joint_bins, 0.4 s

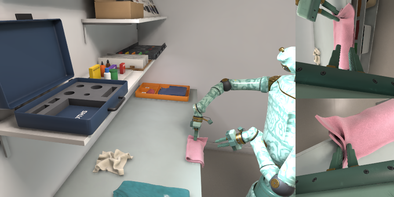R joints 88 29 -106 81 111 -63 -106, 537 -115 822, 4 28 -96, 14 95 28, 12. L joints 26 19 -70 125 6 -95 -6, 404 -8 873, 80 -26 -55, -52 17 -84, 21. Torso joints 315. Base. Camera 611 1116 1606, 19 -91 -38, -98 -20 0

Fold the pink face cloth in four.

128 130 128 129 128 128 127 16 128 128 128 128 128 128 128 48 128 128 128 128
